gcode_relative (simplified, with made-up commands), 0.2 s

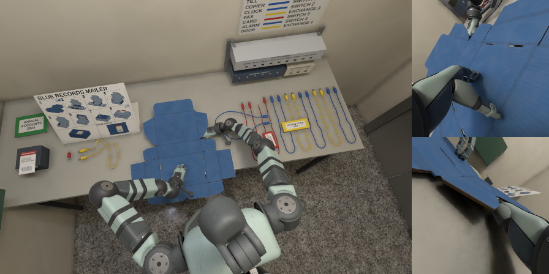R 567 -89 813, 8 37 -92, 19 90 38, 24, tips 47 87 63, 22 119 84, 4 129 86, -15 121 82. L 384 80 867, -1 -1 -100, -88 47 0, 81, tips 13 10 103, 18 -88 105, 4 -89 105, -11 -90 102. Base. Camera 117 47 2084, 33 -12 -94, -34 -94 0

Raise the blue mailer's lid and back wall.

T1 G91 G1 X0.0 Y0.0 Z0.0 A0.0 B0.0 C0.0 S24.2
T2 G91 G1 X-0.2 Y-0.3 Z-4.0
